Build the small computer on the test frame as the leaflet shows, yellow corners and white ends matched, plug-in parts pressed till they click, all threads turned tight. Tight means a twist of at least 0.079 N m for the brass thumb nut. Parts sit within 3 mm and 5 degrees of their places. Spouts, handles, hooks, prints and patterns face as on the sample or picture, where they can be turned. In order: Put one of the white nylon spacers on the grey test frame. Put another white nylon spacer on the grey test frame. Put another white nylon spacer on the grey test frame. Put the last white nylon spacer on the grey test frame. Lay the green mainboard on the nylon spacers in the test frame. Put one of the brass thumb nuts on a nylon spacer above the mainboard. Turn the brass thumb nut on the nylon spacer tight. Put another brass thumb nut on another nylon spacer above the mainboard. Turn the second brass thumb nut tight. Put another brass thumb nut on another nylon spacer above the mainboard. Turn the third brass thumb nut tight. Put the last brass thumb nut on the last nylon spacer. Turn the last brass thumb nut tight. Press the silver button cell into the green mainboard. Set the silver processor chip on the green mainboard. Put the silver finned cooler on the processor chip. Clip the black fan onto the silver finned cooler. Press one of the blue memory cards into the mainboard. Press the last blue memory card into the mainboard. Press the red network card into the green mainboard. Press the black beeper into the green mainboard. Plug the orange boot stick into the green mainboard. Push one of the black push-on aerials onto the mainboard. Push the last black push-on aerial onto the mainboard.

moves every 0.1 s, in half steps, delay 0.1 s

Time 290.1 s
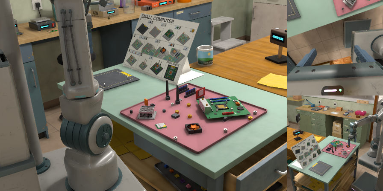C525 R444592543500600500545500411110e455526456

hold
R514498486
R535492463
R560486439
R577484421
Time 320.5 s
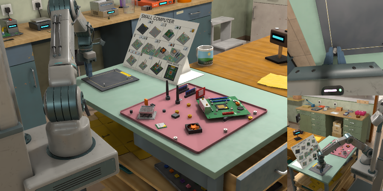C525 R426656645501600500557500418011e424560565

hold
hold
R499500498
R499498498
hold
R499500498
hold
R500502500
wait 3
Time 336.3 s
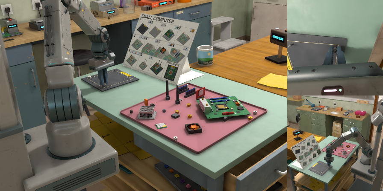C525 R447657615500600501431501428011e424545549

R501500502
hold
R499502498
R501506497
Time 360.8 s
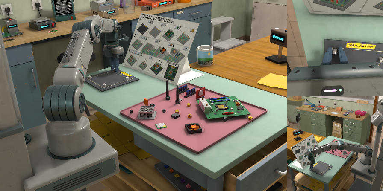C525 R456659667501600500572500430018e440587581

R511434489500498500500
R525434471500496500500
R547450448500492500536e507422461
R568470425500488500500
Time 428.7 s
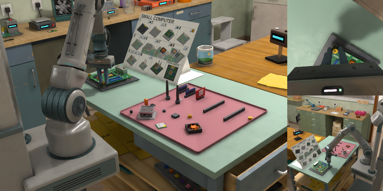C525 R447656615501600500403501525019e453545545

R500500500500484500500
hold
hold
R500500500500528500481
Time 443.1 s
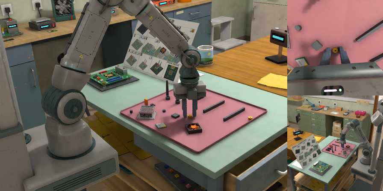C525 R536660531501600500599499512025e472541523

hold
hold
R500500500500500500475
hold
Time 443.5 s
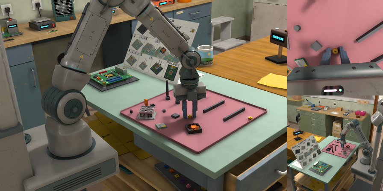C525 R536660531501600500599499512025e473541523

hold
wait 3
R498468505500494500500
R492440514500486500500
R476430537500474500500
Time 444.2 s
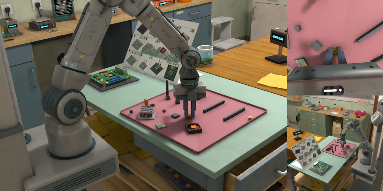C525 R536659531500600500599500513014e472541522

R460446562500462500500
R445468592500448500500
R434488607500436500500e465492515
R430498614500426500500e472498523
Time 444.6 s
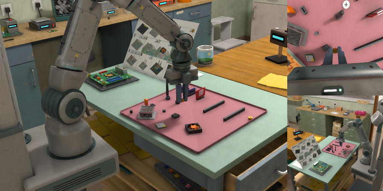C525 R529647543501600500593499538014e462536520

R428500615500420500500e479502523
R432500609500418500500e485504523
R433500605500416500500e488506526
R435500604501416502500e494510528
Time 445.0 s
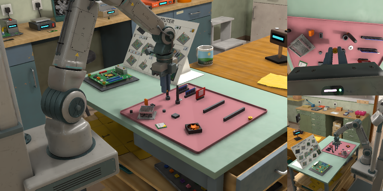C525 R515647566501600500559499581014e457536525

R436500601501418502500e497512531
R438500601500418500500e498514533
R436500601502416499500e499518537
R435500606502416499500e501522542
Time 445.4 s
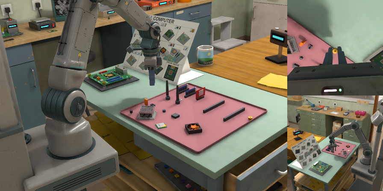C525 R502647587501600500503500600014e456538531

R432500609500418500500e501526549
R429500612500422500500e502532555
R428502613500426500500e501538558
R431504612501434502500e500544562
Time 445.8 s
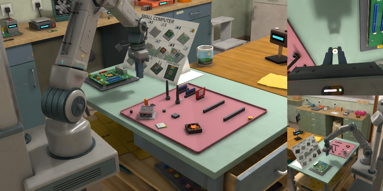C525 R488647610501600500447501585014e456543541

R435510604501444502500
R451524581502460499500
R468532551502474499500
R486524525
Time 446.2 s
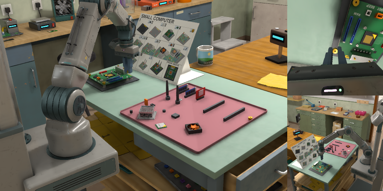C525 R475649630501600500418501557014e456553554

R497510508500496500500
hold
hold
hold
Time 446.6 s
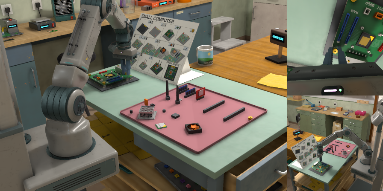C525 R473653634501600500415501552014e456556556

hold
R501498497
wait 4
R503504501
R503508501
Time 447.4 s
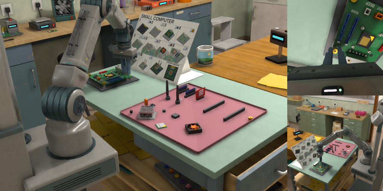C525 R473652633501600500415501552014e456555556

R501510502
R500510500
R500510500
R500508500
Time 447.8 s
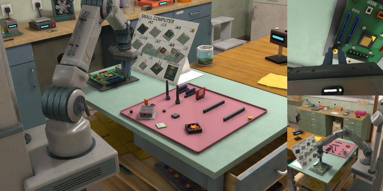C525 R474654634501600500415501552014e457556557

R500504500
hold
hold
R500502500500526500500
R500502500500554500500
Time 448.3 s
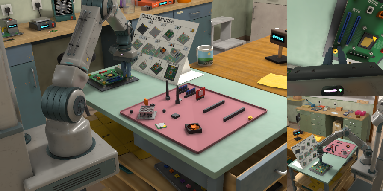C525 R474655634501600500415501552014e457557557

R500502500500586500500
R500502500500606500500e467498508
R500502500500616500500
R500502500500618500500
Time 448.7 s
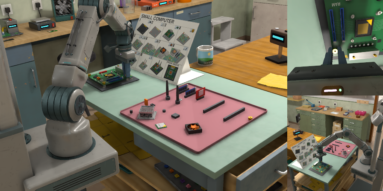C525 R473655634501600500453500588014e453556559

R500502500500620500500
R500502500502620499500e464502512
R502502499502620499500
R502502499500620500500
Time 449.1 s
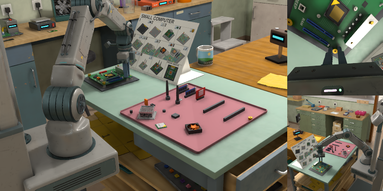C525 R473655634500600500534500594014e446557560

R502502499500620500500
R502502499500620500500e462508512
R502502499500620500500
R502502499500620500500
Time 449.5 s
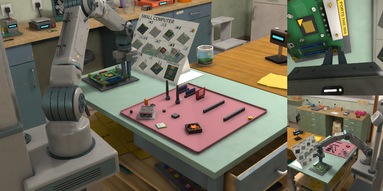C525 R474655634500600500593500537014e440558563

R502502499500620500500
R502502499500620500500
R502502499500618500500e464516514
R502502499500618500500
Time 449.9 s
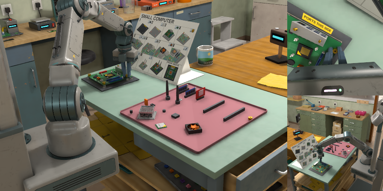C525 R474655634500600500589500455014e433560565

R502502499500620500500
R502502499500620500500
R502502499500618500500e466522513
R502502499500618500500
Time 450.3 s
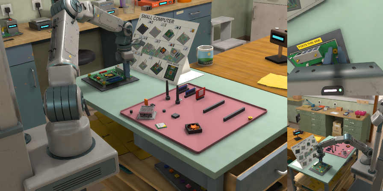C525 R474655634500600500526500404014e427563567

R502502499500620500500
R502502499500620500500
R502502499500620500500e467526515
R502502499500618500500
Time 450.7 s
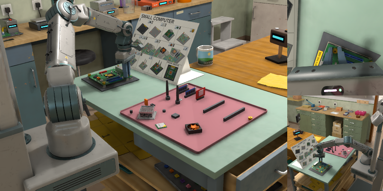C525 R474655634500600500446500416014e421567570

R502502499500618500500
R502502499500618500500
R502502499500620500500e475532512
R502502499500616500500
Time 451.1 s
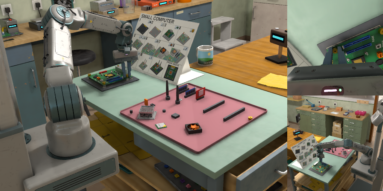C525 R474655634500600501401500484014e415572572

R502502499500598500500
R502502499500570500510
R502500499500518500505
R502500499500464500500e504496500
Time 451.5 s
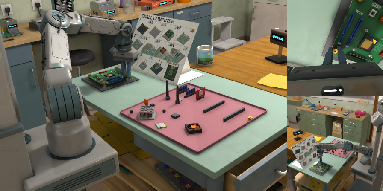C525 R474655634500600500413500550017e411577574

R500498500500418500500
R500498500500394500500
R500500500500384500500
R500500500500382500500e522476490
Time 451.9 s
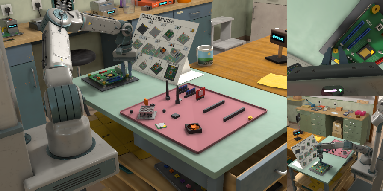C525 R474655634500600500400500506019e414574573

R500500500500382500500
R500498500500382500500
R500498500500382500500
R500500500500382500500e525478488
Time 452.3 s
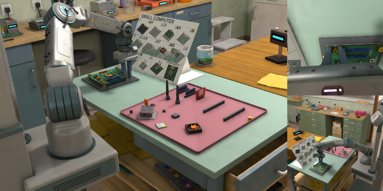C525 R474655634500600500428501430019e419569571

R500500500500382500500
R501500497500382500500
R502498499500380500500
R500500500500380500500e528484489
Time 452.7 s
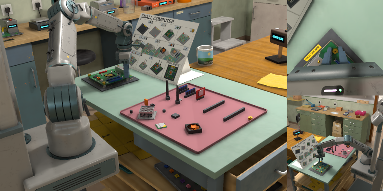C525 R474655634500600501504501400019e425564568

R500500500500382500500
R499500498500382500500
R500498500500382500500
R500500500500382500500e528490489
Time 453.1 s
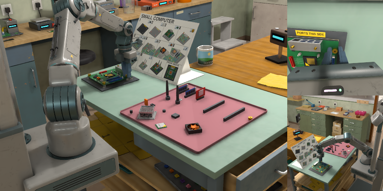C525 R474655634500600501577500437019e431560566

R500500500500382500500
R500500500500382500500
R502498499502382499500
R500498500502382499500
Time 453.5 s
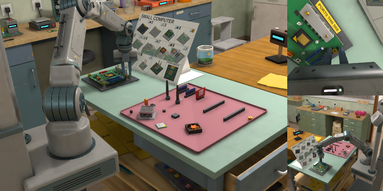C525 R474655634500600500599500515019e438558563

R499500498499382498500e526494490
R500502500499382498500
R500500500500382500500
R502498499500382500500
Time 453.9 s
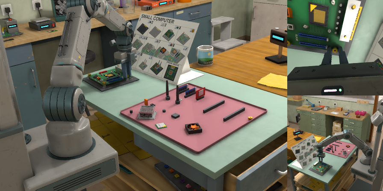C525 R474656634501600500555499584019e444557561

R500498500500382500500e529496491
R500500500500382500500
R500500500500382500500
R502500499500384500500
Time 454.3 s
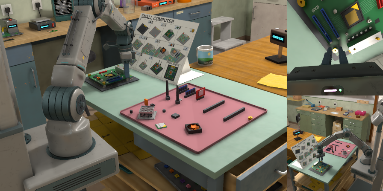C525 R474655634500600500474500597019e451556559

R500500500500402500500
R500500500500426500500e515500494
R500500500500460500500
hold
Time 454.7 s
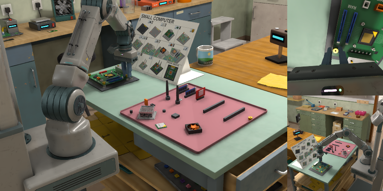C525 R474655634500600500418500558019e457557558

R500500500500498500500
hold
hold
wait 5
R497500499500526500482
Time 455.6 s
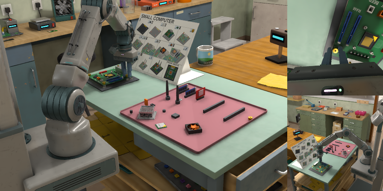C525 R474655634501600500415500552019e457557558

R497500499500554500500
R499500498500586500500
R499500498500606500500
R499500498500616500500
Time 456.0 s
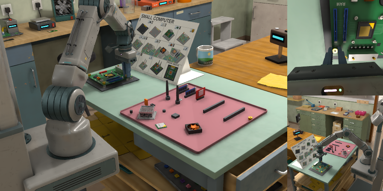C525 R474655634500600500445500583014e454556558

R497500499500618500500e463500510
R497500499500618500500
R498500501500618500500
R498500501500618500500
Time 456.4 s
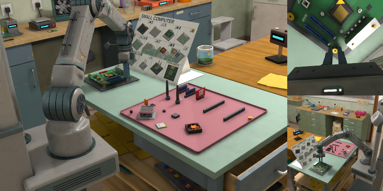C525 R474655634500600500525500597014e448556560

R498500501500618500500e463506510
R498500501500618500500
R498500501500618500500
R498500501500620500500
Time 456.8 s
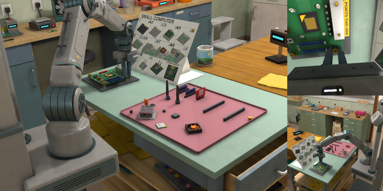C525 R474655634500600500589500546014e441557562

R500500500500620500500e462510512
R501500502500618500500
R501500502500618500500
R501500502500618500500
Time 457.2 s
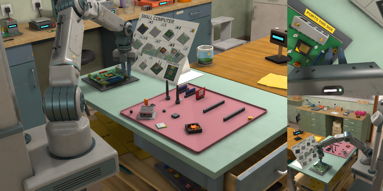C525 R474655634500600500594500465014e434559565

R500500500500618500500e466514511
R500500500502618499500
R500500500500618500500
R500500500500618500500
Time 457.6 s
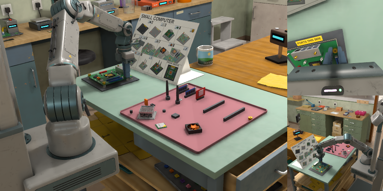C525 R473655634500600500536500407014e427562567

R500500500500618500500e466522513
R500500500500618500500
R500500500500618500500
R502500499500618500500
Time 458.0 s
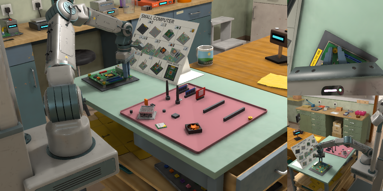C525 R473655634500600500455500411014e421566570

R502500499500620500500e470528511
R501500497500620500500
R499500498500618500500
R499500498500618500500e475528512
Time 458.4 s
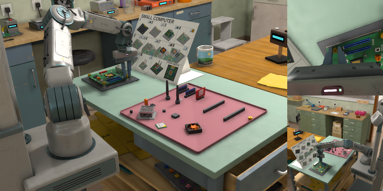C525 R474655634500600500403500474014e416572572

R499500498500614500500
R499500498500598500500
R499500498500570500510
R499500498500516500505
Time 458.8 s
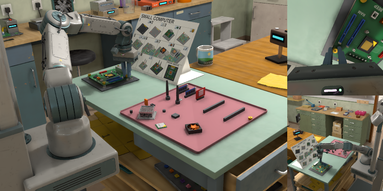C525 R474655634500600500411500547015e412577574

R500500500500462500500e504494499
R502500499500420500500
R502498499500394500500
R500498500500384500500e521474488
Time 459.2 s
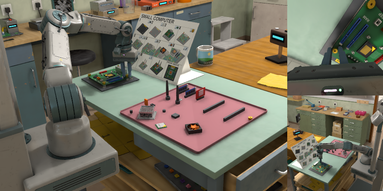C525 R474656634500600500401500517019e412576574

R500500500500382500500
R498500501500382500500
R502498499500382500500
R502498499500382500500e524476489
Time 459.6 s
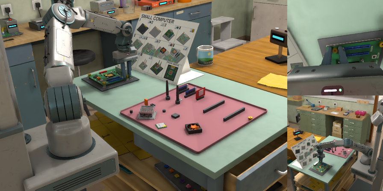C525 R473655634500600500421500438019e417570571

R500500500500380500500
R497500499500380500500
R501500497500382500500
R502498499500382500500e527482487
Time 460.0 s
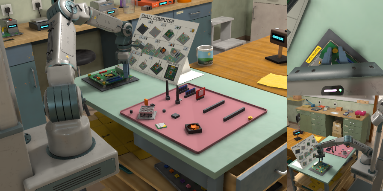C525 R473655634500600500494500400019e423565569

R500500500500382500500
R500500500500382500500
R500500500500382500500
R500498500500382500500
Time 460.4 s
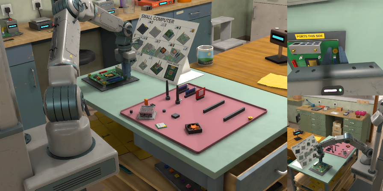C525 R474656634500600500570500429019e429561566

R500500500500382500500e528488489
R500500500500382500500
R500500500500382500500
R500498500500382500500
